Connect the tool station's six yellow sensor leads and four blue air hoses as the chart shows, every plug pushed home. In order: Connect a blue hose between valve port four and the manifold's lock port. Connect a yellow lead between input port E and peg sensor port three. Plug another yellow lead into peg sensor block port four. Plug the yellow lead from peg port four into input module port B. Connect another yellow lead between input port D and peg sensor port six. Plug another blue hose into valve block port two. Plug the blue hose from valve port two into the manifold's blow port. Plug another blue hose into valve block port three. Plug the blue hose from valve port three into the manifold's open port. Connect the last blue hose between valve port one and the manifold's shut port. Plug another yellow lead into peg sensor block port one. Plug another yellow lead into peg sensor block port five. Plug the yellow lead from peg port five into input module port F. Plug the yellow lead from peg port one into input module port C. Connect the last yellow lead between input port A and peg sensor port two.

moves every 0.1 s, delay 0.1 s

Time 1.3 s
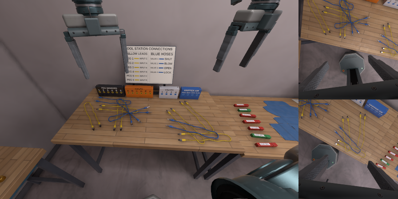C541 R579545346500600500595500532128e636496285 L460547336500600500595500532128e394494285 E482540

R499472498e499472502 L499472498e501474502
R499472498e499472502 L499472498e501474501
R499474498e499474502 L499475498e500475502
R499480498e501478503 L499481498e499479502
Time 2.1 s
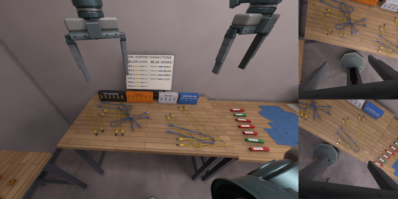C541 R579547346500600500595500532128e637498286 L460549336500600500595500532128e393496286 E482540

hold
hold
hold
E508505
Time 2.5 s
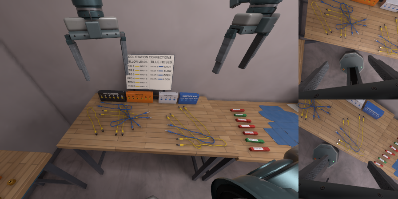C541 R579547346500600500595500532128e636498285 L460549336500600500595500532128e393496285 E482540

E531520
E557536
E571545
E562540
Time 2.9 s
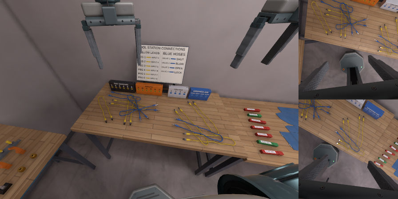C548 R600544330500600500599500514128e645495260 L482546343500600500599500514128e406493305 E492547

hold
hold
hold
hold
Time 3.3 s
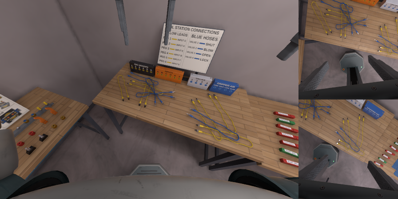C553 R613542317500600500600500501128e648493242 L497544345500600500600500501128e417491318 E500552

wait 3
L499499498
L500500497500499499500
L502501496499498497500
L505503494497496495500
L509504491495494493500e497504502
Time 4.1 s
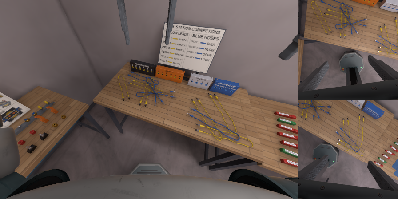C553 R613542317500600500600500501128e648493242 L498544345501600499600499502128e417492318 E500552

L513506488493491491500e496504502
L517506485491489490500e494505502
L520506483489486488500e492508504
L523504481486484486500e490511504
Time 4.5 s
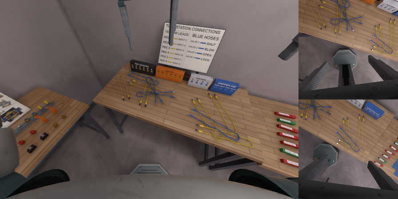C553 R613542317500600500600500501128e648493241 L503547341512599492599489513128e415494319 E500552

L526502479484481484500e487512504
L529499478481478483500e486514504
L531495478478475482500e484515504
L533491480474472482500e483516504
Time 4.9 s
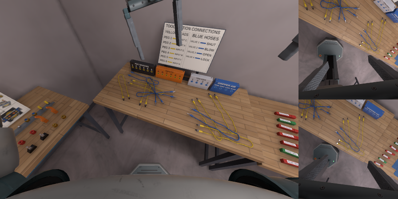C553 R613542317500600500600500501128e648493241 L512548335532592479590477538128e410497319 E500552

L533485482470470482500e482517504
L533480487466467482500e481518504
L532475493462465482500e479520503
L530471501458463483500e478522503
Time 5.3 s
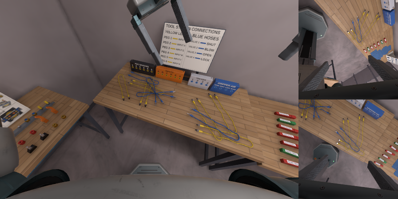C553 R613542317500600500600500501128e648493241 L524543329559573467565481573128e404502320 E500552

L526468510454461484500e477523502
L521466520451460485500e477524502
L515468531447460486500e476524501
L507472543444459486500e476525500
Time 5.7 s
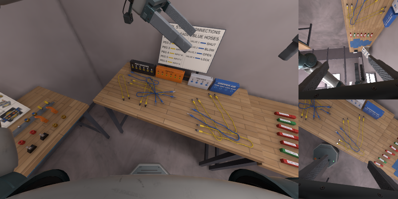C553 R613542317500600500600500501128e648493241 L533533333585542469525519595128e396508320 E500552

L499479554441459486500e476525499
L490489563438459487500
L480501570437459487500
L471515573436459487500
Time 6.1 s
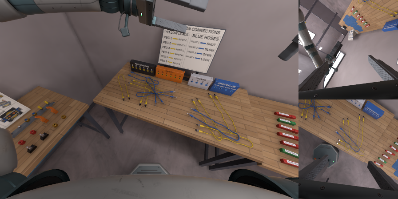C553 R613542317500600500600500501128e649493241 L533527351599515495492576564128e388516319 E500552

L461530574435459487500
L452545571435459487500
L444559565436459487500
L437573555437458488500
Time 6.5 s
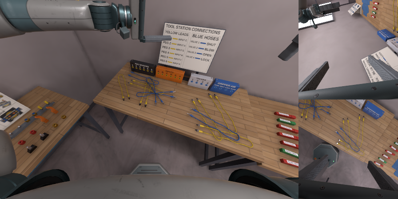C553 R613542317500600500600500501128e649494241 L521537376594510533493599489128e380524317 E500552

L432584542438458489500e479522491
L428592528440457490500e480519490
L425596513443457492500e483515490
L424597497446458493500e483516489
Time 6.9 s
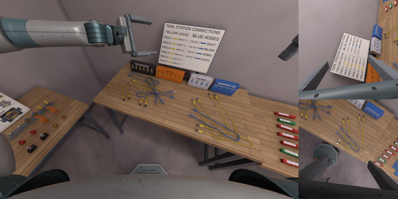C553 R613542317500600500600500501128e649494241 L498565391573534560527566430128e372532313 E500552

L424596483449458495500e483516489
L427593469452459498500e485514490
L429586458455461500500
L433578449458463502500
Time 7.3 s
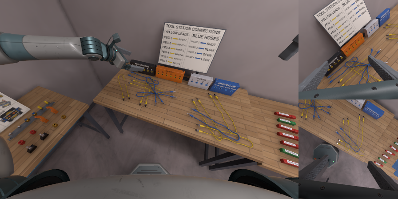C553 R613542317500600500600500501128e649494241 L473597385547566559566518427128e366537309 E500552

L438568442462465504500
L443559439465468506500
L448550437468471507500
L453540439471473507500
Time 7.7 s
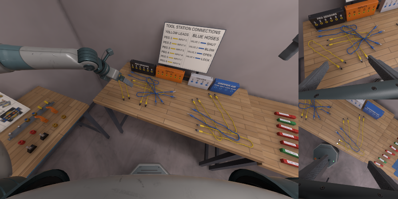C553 R613542317500600500600500501128e649493242 L453620367524589538590494457128e361541305 E500552

L459532442475476508500
L464524446478480508500
L470518452481483508500e495508496
L475513459484486507500
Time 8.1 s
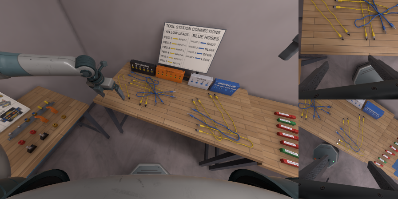C553 R613542317500600500600500501128e649493242 L439631348508598515599494486128e359543302 E500552

L481509467488489506500
L485506475491492504500
L490503483494495503500
L495501490
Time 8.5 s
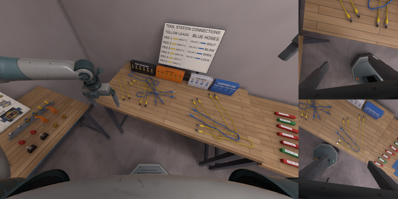C553 R613542317500600500600500501128e649493242 L433635337501600502600499499128e357545301 E500552

L498500495
hold
hold
hold
hold
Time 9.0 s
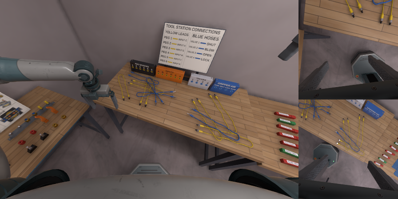C553 R613542317500600500600500501128e649493242 L432635335500600500600500500128e357545301 E500552

hold
L499499499
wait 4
R498500498500502501500
R496502498501504503500
R493503498501506505500e502503498
R491505499501507508500e503504497 L500499498
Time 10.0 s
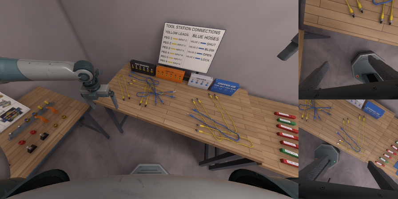C553 R612543317497600501600503497128e650494241 L432635335500600500600500500128e357545301 E500552

R489506499500510510500e503505496
R486507499500512512500e505508495
R484507499500514513500e506510495
R481506500500516515500e507511494
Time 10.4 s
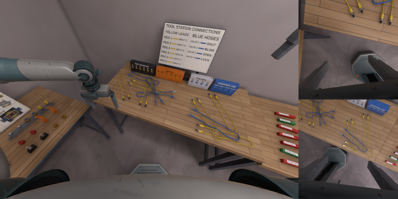C553 R608545317485599502598515484128e651497239 L432635335500600500600500500128e357545301 E500552

R479506501499518517500e508513493
R476505501498521520500e509515492
R474504502496523522500e509517492
R472501503494525524500e510519492
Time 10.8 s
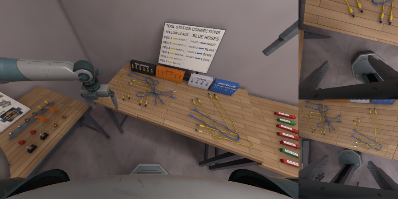C553 R601548318465593506586535462128e654502236 L432635335500600500600500500128e357545301 E500552

R471499505493526526500e510521493
R470495508491527528500e511522493
R470492509488528530500e511524493
R470488512485529533500e511526494
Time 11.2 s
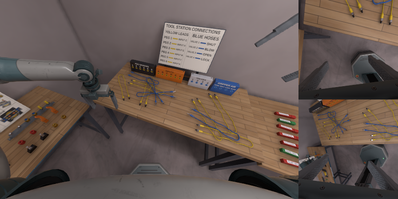C553 R591547321440579512556552435128e658509233 L432635335500600500600500500128e357545301 E500552

R472485514482530535500
R474482517478530537500 L499499499
R478479520475530538500
R481477523471529540500
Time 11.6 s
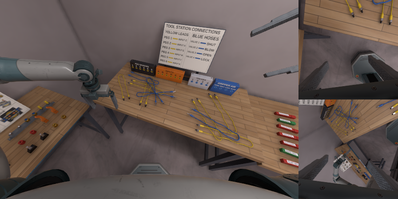C553 R582542326418553521507546411128e661519231 L432635335500600500600500500128e357545301 E500552

R486476526468528542500e509533502
R490476529465526544500e509536504
R495478532462525546500e508539507
R500481535459522547500e508540507
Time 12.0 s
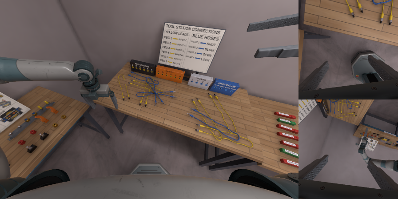C553 R578534336408520535464500407128e664529231 L432635335500600500600500500128e357545301 E500552

R504487538456520548500e506538511
R507493541453517549500e505538514
R508501543450515550500e504538517
R508510545449512550500e502537519
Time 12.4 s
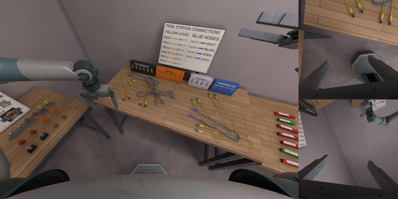C553 R581531350415493552466433434128e666542235 L432635335500600500600500500128e357545301 E500552

R506520545447510550500
R503530544446509550500
R499540542444507549500e498531525 Le501500500
R493550539443506548500e497530528
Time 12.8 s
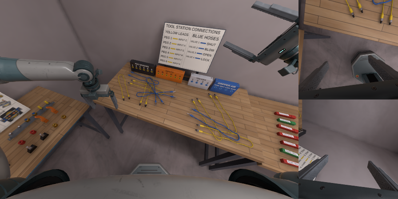C553 R582540365429484568513401491128e666553242 L432635335500600500600500500128e357545301 E500552

R486558535443505547500e496526530
R479567529442506545500
R472575523441506542500e492521535
R466583515439507538500e491519536
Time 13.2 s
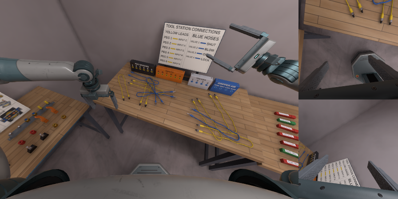C553 R577561377438499578561437548128e664562252 L432635335500600500600500500128e357545300 E500552

R463586506440509532500e489517538
R463586497442510525500e488515538
R466582489447511518500e487514537
R472575483452511511500e486512536
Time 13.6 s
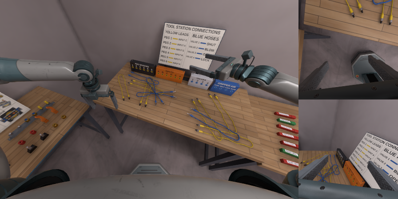C553 R565590378442532575579500561128e661567263 L432635335500600500600500500128e357545300 E500552

R477568479457511505500e486512534
R483560475462510500500e486509532
R488553473466510496500e486510530
R493547471469509493500
